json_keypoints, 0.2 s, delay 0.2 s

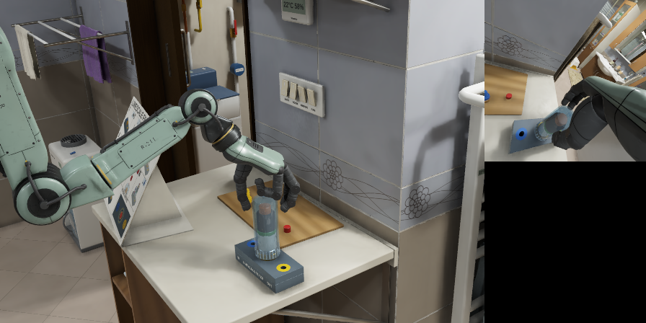R 565 -91 177, 0 0 -100, 83 -55 0, 63, tips 19 14 149, 30 96 150, 8 97 150, -13 49 77. Base. Camera 6 -1056 753, 43 81 -39, 87 -49 -7
{"arm": {"points": [564.8, -90.5, 296.7, 530.2, -67.9, 176.6, 599.6, -113.7, 176.7], "thumb": [18.7, 14.5, 148.6], "index": [30.2, 96.5, 150.0], "middle": [8.3, 97.2, 150.2], "ring": [-13.3, 48.7, 77.1]}, "base": [0.0, 0.0, 0.000]}

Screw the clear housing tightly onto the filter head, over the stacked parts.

{"arm": {"points": [564.4, -89.9, 296.0, 523.0, -87.4, 176.1, 605.3, -92.5, 175.9], "thumb": [19.0, 14.8, 148.6], "index": [30.2, 96.3, 149.9], "middle": [8.4, 97.2, 150.2], "ring": [-13.3, 48.5, 79.9]}, "base": [-0.1, 0.0, 0.000]}
